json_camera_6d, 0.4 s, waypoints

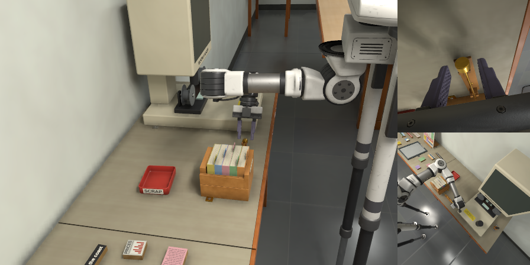R 185 16 1519, -7 100 7, 97 8 -24, 40. Base. Camera 821, -6 -87 -50
{"arm": {"position": [0.185, 0.016, 1.519], "rotation": [0.240, -0.052, 0.969, 0.969, 0.080, -0.236], "gripper": 0.040}, "base": [0.000, 0.000, 0.000]}

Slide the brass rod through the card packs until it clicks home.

{"arm": {"position": [0.185, 0.028, 1.526], "rotation": [0.240, -0.053, 0.969, 0.969, 0.080, -0.236], "gripper": 0.000}, "base": [0.000, 0.000, 0.000]}
